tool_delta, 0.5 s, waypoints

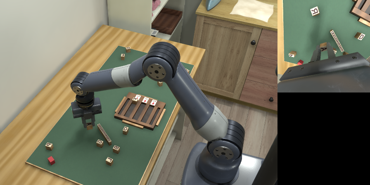R -197 989 831, 0 100 1, 97 0 26, 23. Base. Camera 1079, 0 70 72, 100 -1 0

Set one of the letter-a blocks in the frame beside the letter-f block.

R533572496499499407487 B500500500
